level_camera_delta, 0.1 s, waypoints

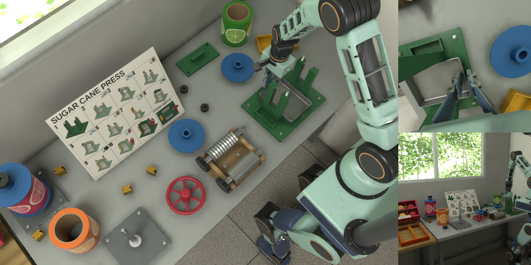R 251 1161 707, -1 100 -2, -68 1 74, 14. Base. Camera 1982, 0 91 41, 100 1 0

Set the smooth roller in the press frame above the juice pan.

R500495500500500500501
